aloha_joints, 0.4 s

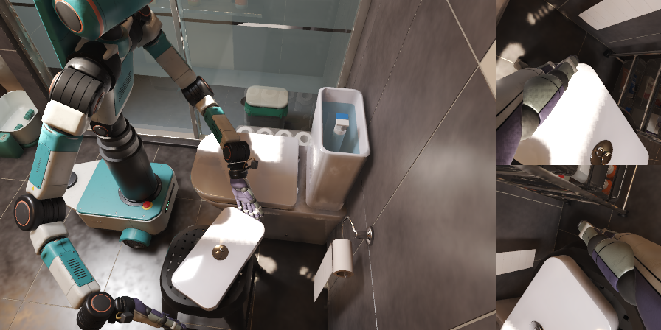R joints -15 34 43 82 95 -65 55, 371 -535 533, 64 75 -18, 33 -48 -81, 27, tips 55 104 74, 27 141 92, 4 150 97, -18 142 92, -40 121 80. L joints 46 1 -60 76 47 -47 111, 507 -264 535, -18 -96 -20, -53 -8 84, 27, tips 56 -104 74, 27 -141 91, 5 -151 95, -18 -142 92, -40 -122 79. Torso joints 167. Camera 594 -782 1508, -7 60 -79, 99 12 1
[0.805, 0.014, -1.050, 1.320, 0.819, -0.821, 1.936, 0.29, 0.056, -0.104, 0.074, 0.027, -0.141, 0.091, 0.005, -0.151, 0.095, -0.018, -0.142, 0.092, -0.040, -0.122, 0.079, -0.260, 0.591, 0.747, 1.424, 1.649, -1.130, 0.961, 0.29, 0.055, 0.104, 0.074, 0.027, 0.141, 0.092, 0.004, 0.150, 0.097, -0.018, 0.142, 0.092, -0.040, 0.121, 0.080, 0.167]

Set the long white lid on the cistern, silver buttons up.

[0.796, -0.020, -1.057, 1.303, 0.794, -0.815, 1.952, 0.29, 0.056, -0.104, 0.074, 0.027, -0.139, 0.093, 0.004, -0.150, 0.097, -0.018, -0.141, 0.093, -0.040, -0.121, 0.080, -0.259, 0.591, 0.746, 1.423, 1.649, -1.129, 0.960, 0.29, 0.055, 0.104, 0.074, 0.027, 0.140, 0.091, 0.004, 0.150, 0.097, -0.018, 0.142, 0.092, -0.040, 0.120, 0.081, 0.167]
